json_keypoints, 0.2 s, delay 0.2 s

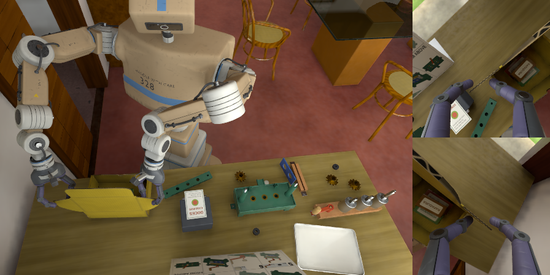R 591 -141 202, 36 25 -90, 85 -48 21, 30, tips 0 -23 146, 0 23 147. L 468 127 202, 43 0 -90, -20 -97 -9, 29, tips 0 23 146, 0 -22 146. Base. Camera 703 392 1047, -54 -17 -82, -38 93 5
{"right": {"points": [548.0, -171.1, 309.8, 570.3, -129.0, 196.9, 612.6, -153.1, 207.2], "thumb": [0.0, -23.4, 146.2], "index": [0.0, 23.0, 146.5]}, "left": {"points": [416.5, 127.1, 310.6, 463.4, 103.1, 200.1, 473.3, 150.7, 204.8], "thumb": [0.0, 23.0, 145.8], "index": [0.0, -22.4, 146.5]}, "base": [0.0, 0.0, 0.000]}

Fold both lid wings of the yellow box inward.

{"right": {"points": [545.6, -171.5, 300.2, 570.7, -125.2, 189.6, 607.1, -158.3, 195.0], "thumb": [0.0, -23.5, 146.3], "index": [0.0, 22.6, 146.6]}, "left": {"points": [413.7, 127.4, 299.8, 466.5, 102.1, 192.1, 466.0, 151.4, 191.6], "thumb": [0.0, 23.3, 145.9], "index": [0.0, -22.8, 146.6]}}
